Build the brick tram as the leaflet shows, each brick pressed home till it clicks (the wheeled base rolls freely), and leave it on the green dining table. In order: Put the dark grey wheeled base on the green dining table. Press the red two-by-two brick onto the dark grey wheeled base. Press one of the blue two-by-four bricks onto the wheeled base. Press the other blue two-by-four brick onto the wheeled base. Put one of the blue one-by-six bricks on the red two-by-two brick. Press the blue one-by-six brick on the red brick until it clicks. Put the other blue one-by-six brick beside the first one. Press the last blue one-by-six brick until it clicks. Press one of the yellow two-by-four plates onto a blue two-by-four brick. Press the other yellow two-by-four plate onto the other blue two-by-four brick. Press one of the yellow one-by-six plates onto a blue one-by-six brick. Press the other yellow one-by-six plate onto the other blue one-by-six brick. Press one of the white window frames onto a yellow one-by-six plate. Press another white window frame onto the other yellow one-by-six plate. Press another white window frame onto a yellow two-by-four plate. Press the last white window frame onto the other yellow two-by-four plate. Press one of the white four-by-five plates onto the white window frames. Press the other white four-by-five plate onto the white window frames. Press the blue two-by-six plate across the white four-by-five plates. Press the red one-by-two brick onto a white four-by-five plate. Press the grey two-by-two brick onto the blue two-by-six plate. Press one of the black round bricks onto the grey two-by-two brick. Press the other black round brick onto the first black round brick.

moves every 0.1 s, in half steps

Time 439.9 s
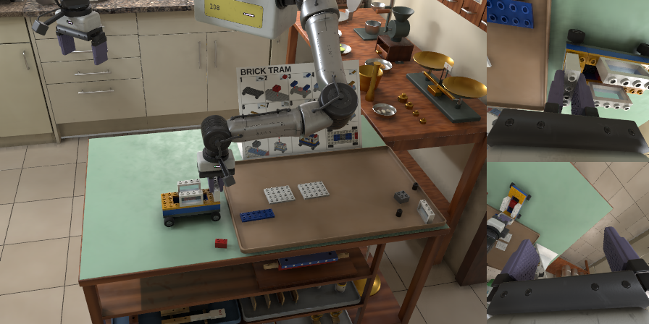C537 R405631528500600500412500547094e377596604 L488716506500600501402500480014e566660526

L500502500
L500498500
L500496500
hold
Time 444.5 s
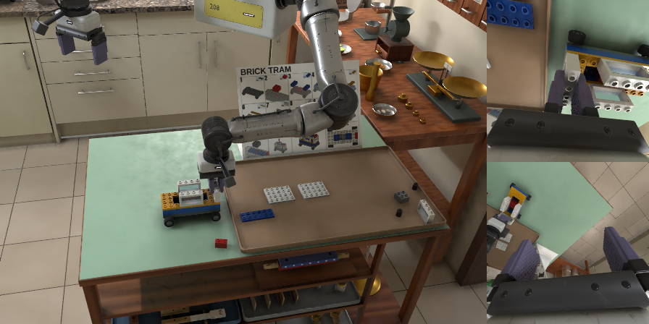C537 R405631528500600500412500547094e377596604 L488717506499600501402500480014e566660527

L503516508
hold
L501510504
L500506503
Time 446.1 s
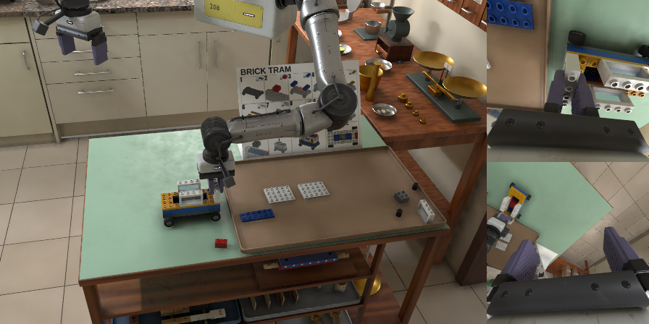C537 R405631528500600500412500547094e377596604 L488717506500600501402500480020e566661527

hold
hold
hold
L500492500
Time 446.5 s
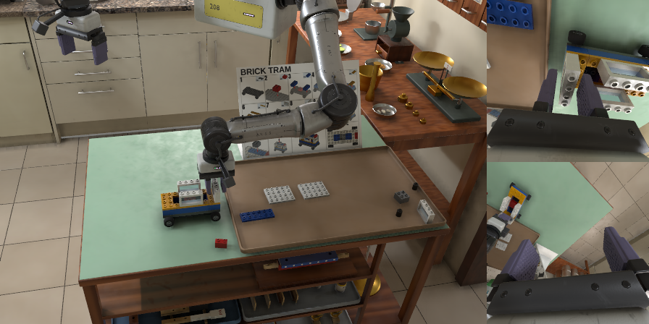C537 R405631528500600500412500547094e377596604 L488717506500600501402500480031e566661527

L500474500e506484491
L512454499
L542446499
L572452499
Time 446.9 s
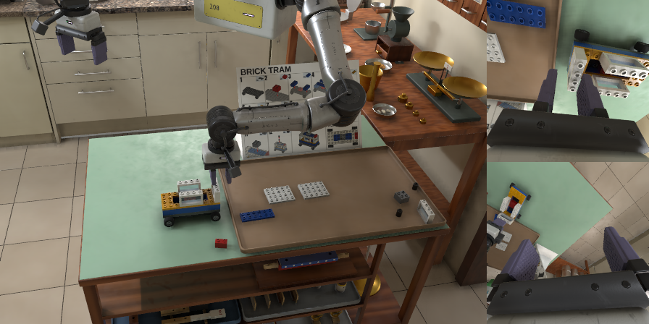C537 R405631528500600500412500547094e377597604 L493708506500600500402500480031e571656525

L596474498
L606494498501498502500
L612508499
L612510499
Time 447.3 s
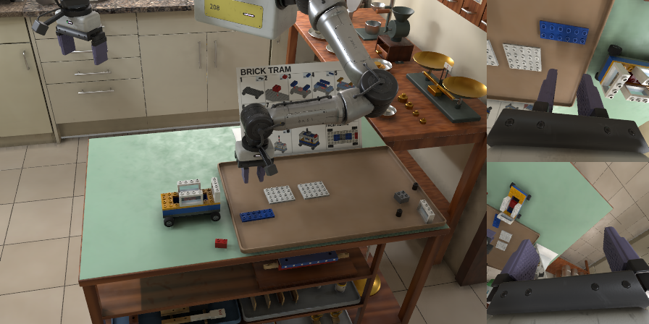C537 R405631528500600500412500547094e377597604 L516707505499600501402499479031e591651529

L610512497e588460531
L610512497
L612512496
L612512499
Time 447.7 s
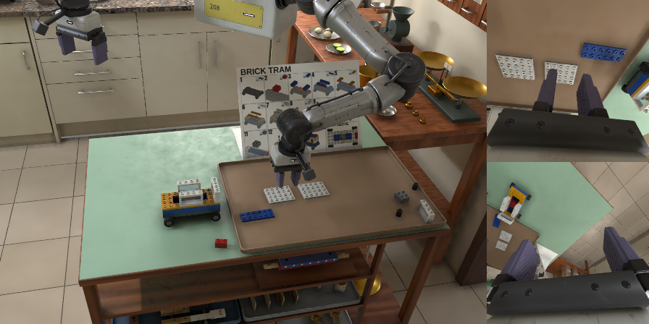C537 R405631528500600500412500547094e377597604 L540709504499600501402499479031e609642537

L610512497
L610512497
L610510497499498498500
L610510497
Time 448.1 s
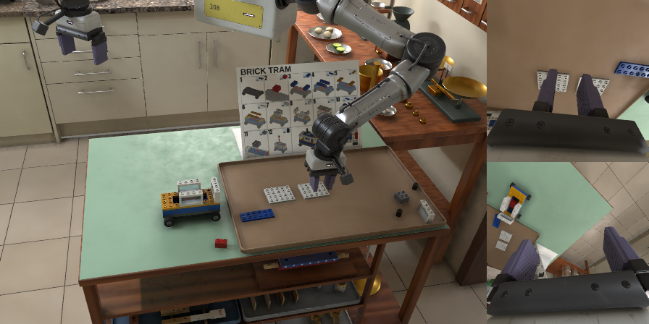C537 R405631528500600500412500547094e377597604 L563712504500600500402500478031e623632545

L610512497
L610512497
L610512497
L612512499
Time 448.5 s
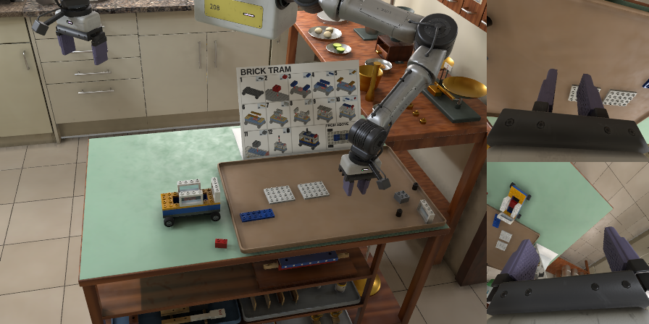C537 R405631528500600500412500547094e377597604 L587714503499600500402500478031e630621552

L612510499
L610510497
L610512497
L610512497
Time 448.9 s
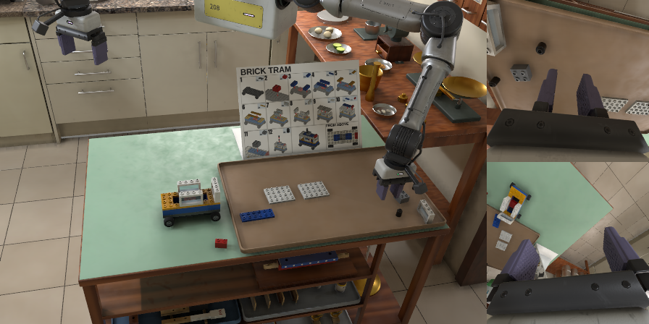C537 R405631528500600500412500547094e377597604 L610717503499600500402499478031e634614557

L610510497
L608510497500498500500
L599512499
L582514499
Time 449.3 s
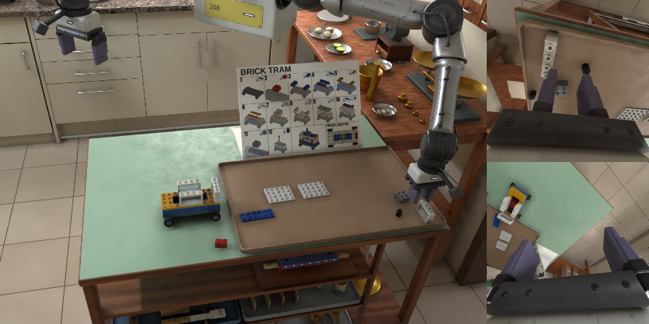C537 R406631528500600500412500547094e377597604 L632719502499600501403499477031e634613558

L554518499
L532518499
L513512500
hold
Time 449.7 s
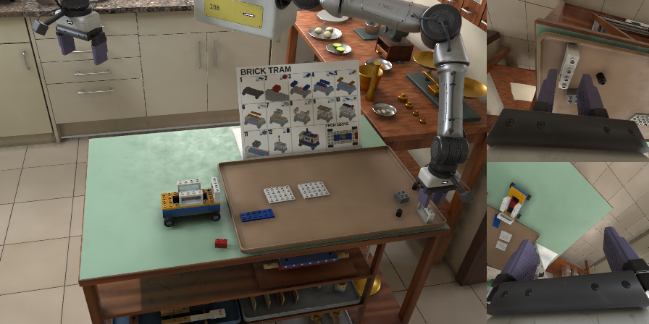C537 R405631528500600500412500547094e377597604 L638722502499600500403499477031e634616557

hold
L500510500499508498500
L500520500499514498500
L500528500500512500500
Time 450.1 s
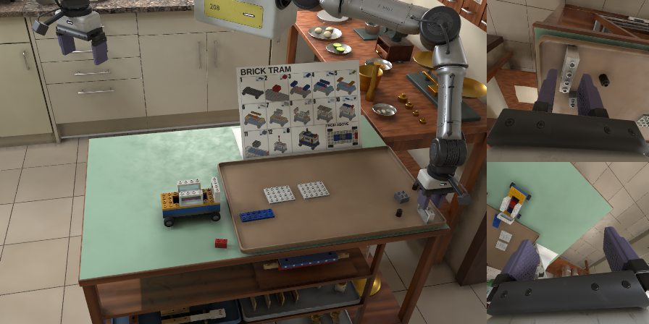C537 R405631528500600500412500547094e377597604 L638725502500600500401500484031e634617557

L500528500
L500526500500502500500
L500520500
L500514500
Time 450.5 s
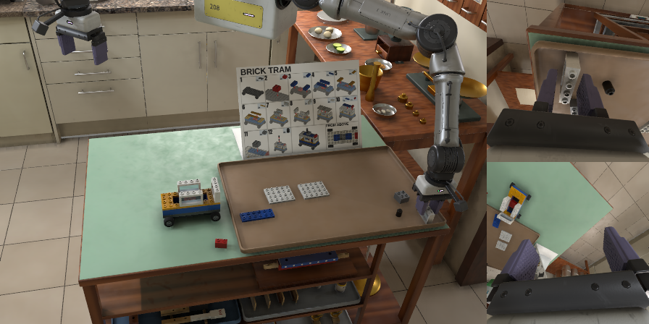C537 R405631528500600500412500547094e377597604 L638730502500600500401500485031e632622556

L500508500
hold
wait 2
L500500500500500500469
hold
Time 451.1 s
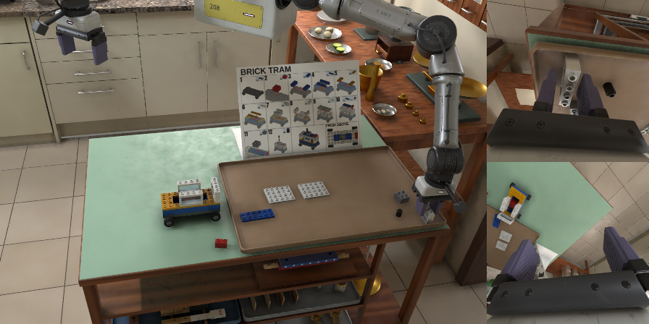C537 R405631528500600500412500547094e377597604 L638730502500600500401500485031e632622555

hold
hold
hold
hold
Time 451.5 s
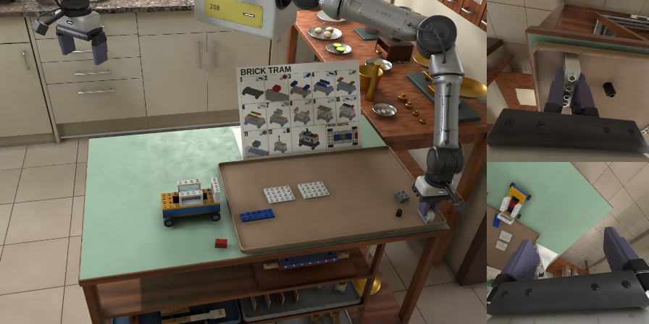C537 R405631528500600500412500547094e377597604 L638730502500600500401500485014e632622555

L500488500
L499468498
L486448498
L460436497
